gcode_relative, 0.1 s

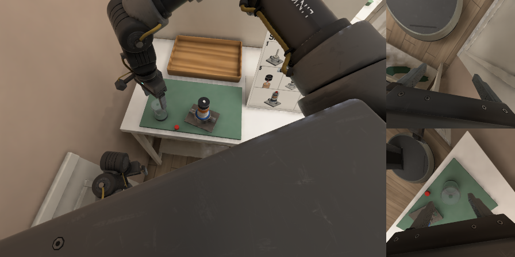R 501 -30 935, 0 0 -100, 90 44 0, 80. L 335 186 665, -4 5 -100, 16 99 4, 110. Camera 108 -24 1439, 40 -16 -90, -38 -93 0

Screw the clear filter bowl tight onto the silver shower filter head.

T1 G91 G1 X-0.4 Y0.3 Z-5.1
